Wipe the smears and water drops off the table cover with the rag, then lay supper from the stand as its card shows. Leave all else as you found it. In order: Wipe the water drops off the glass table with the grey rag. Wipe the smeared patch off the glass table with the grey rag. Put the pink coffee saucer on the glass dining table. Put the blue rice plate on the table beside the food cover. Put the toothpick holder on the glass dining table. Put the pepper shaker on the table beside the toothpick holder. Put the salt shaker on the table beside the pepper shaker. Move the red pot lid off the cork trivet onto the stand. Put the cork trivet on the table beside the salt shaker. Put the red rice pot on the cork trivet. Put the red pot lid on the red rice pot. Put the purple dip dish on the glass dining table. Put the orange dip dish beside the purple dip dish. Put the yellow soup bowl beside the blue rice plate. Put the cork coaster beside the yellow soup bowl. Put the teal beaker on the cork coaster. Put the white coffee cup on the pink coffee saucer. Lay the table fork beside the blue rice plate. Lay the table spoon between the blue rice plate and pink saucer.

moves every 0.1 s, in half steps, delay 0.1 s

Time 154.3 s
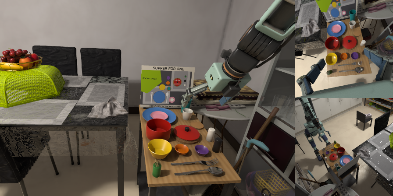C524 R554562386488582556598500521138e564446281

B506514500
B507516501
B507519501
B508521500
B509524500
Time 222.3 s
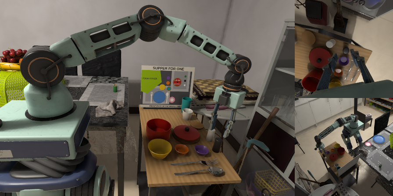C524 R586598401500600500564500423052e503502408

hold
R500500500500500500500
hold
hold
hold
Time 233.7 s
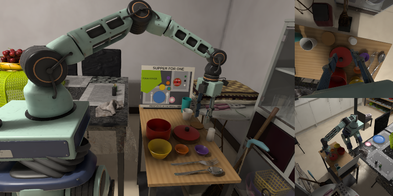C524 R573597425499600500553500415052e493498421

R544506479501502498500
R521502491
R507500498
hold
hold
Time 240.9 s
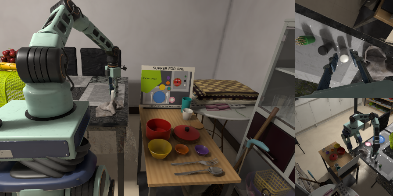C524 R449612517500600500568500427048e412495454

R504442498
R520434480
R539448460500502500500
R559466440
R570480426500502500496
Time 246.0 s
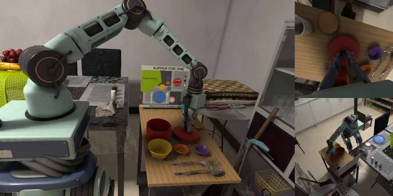C524 R558612425500600500559500420020e485493427

hold
R500496500
R500476500
R500454500
R500446500
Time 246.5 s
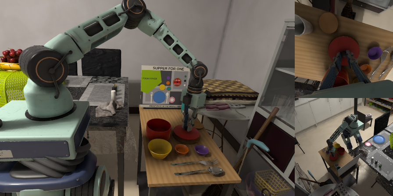C524 R558610425500600500559500420020e485491427

R500454500e484480500
R500472500e489492504
Re496498502
hold
hold
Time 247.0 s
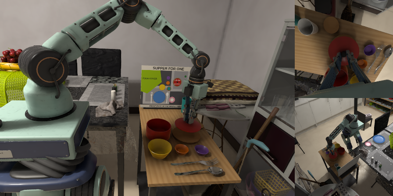C524 R558601425500600500559500419020e482487426

R494504526500498500500
R486506551
R476510572
R467512582500498500500
R456514583
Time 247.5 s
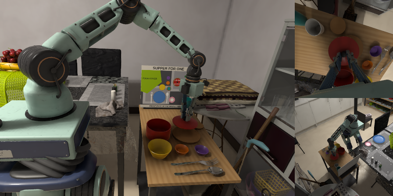C524 R555602435500600500560500420020e479488430

R447512578501498498500
R435512568501498498500
R428512557500498500500e450494531
R440522541
R456532528
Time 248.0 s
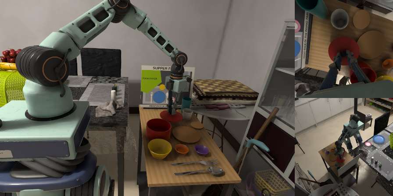C524 R540606454501600500562500421020e467488438

R478534513
R492530504
R501524498502498501500
R501520498500498500518
hold
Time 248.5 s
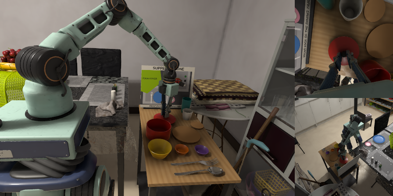C524 R533613458500600500562500421020e466491442

R499504502
hold
R500500500
hold
hold
R508476494
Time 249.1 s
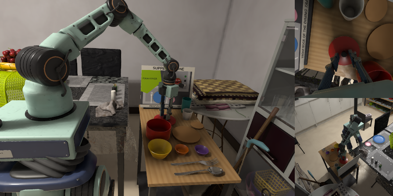C524 R534615458500600500562500422038e466491442

R521456484
R547464463500502500500
R572488443500504500540
R585504433502502501540
R585510433502502501540
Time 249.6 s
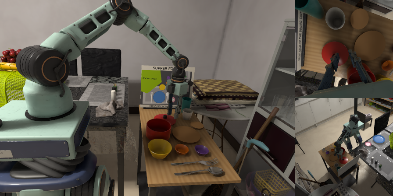C524 R546609449500600500561500421040e471490437

R580514436500502500540e562540473
R577516439498502499540
R561514452500502497540
R544510466501502498540
R521506484501500498539
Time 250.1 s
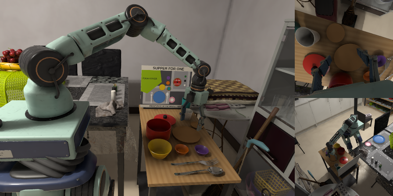C524 R564612434500600500560500420099e487499429

R507502495
hold
hold
hold
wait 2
R500522497
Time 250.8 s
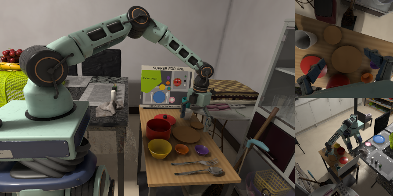C524 R567613432500600500560500420138e490501428

R500542497
R500548497
R500540500
R497532497
R492526494
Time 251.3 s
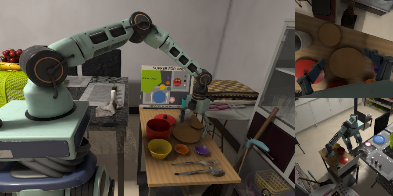C524 R567622431500600500560500420138e492506428

R488514490
R486504491
R490500494
hold
hold
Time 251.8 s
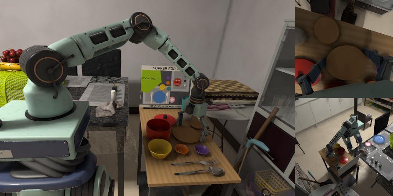C524 R564625429500600500560500420138e492505428

R500500500499500502483
hold
hold
hold
hold
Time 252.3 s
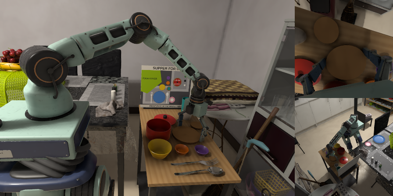C524 R564625429500600500560500420132e492506428

hold
R500500500
R500486500
R500472500
R499462502
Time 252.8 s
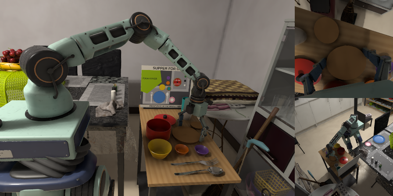C524 R564625429500600500560500420131e492505428

R500462500
R502466501
R502470501
R500482500e493494505
hold
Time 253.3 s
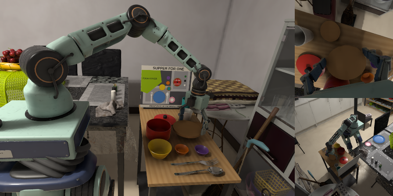C524 R564615430500600500560500420130e489499427

hold
hold
hold
hold
R500470500
R495442503
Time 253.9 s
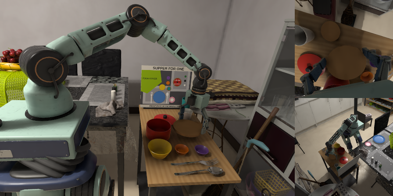C524 R564614429500600500560500420130e489499428

R475430518
R450440534
R428458549
R417480555500498500500
R410490560
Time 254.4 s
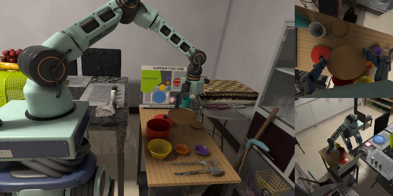C524 R554599436500600500560500420130e478487430

R410490560499498502500e430472527
R413490557e431478526
R411492559
R411492559
R413492560
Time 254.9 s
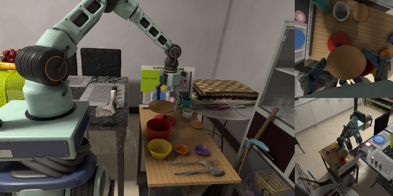C524 R530597452501600500561500421130e459478436

R412492561499498502500
R410494560
R413494560502498501500
R412496561502498501500
R412498561e438500511
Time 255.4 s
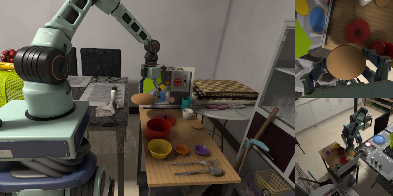C524 R508595467500600499562499421130e442473438

R412500561
R414500561500498500500
R413502563
R413504566
R413504566500498500500
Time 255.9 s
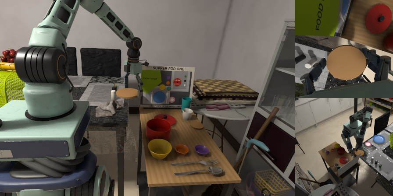C524 R482595486501600500563499422130e426474441

R415506564
R413508563502498501500
R415508564
R416508565e456532515
R415510567500498500500
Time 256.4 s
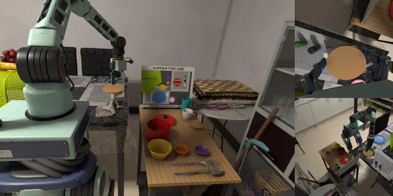C524 R459597503500600500563500423130e414479444

R413510566
R416508563502498501500
R416510563
R421518559502498501500
R432530553
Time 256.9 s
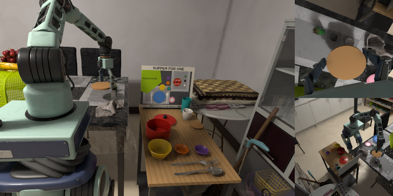C524 R438599519500600499564499424130e404490449

R451544540
R469556524
R488564511
R497564503
R500552500
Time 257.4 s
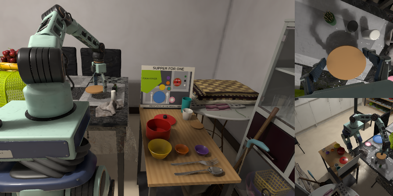C524 R424612530500600499565499424130e401503455

R501538498
R501530498
R500522500500500500510e495520506
R500512500
hold
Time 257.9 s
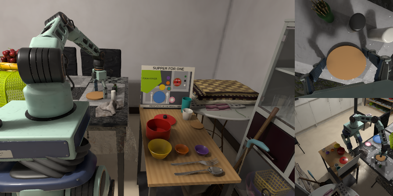C524 R424622530500600500565500424130e401509457

hold
R500500500
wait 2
R503472503
R507442504
R515424494
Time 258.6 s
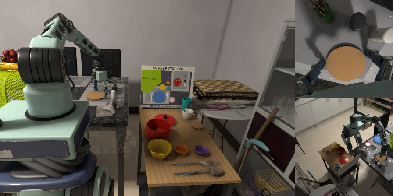C524 R424621530500600500565500424138e401509456

R525430482
R543446458
R561466434
R570478423
R570484423498498499500
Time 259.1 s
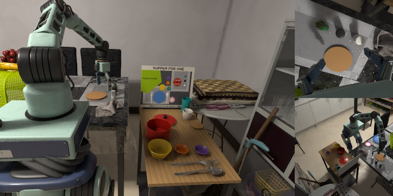C524 R434605521500600500565500424138e403493450

R570486420e519452474
R571486419e522456474
R570486420e528458476
R570488420e532462477
R571490419e536464478
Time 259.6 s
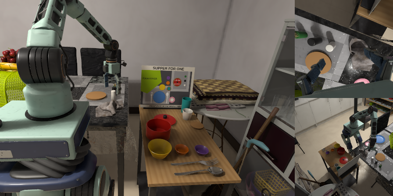C524 R453601500500600501566500425138e410479443

R571492419e539470478
R571494419e541472479
R570496420e541476482
R570496420e544480482
R570498420499500502500e545484483
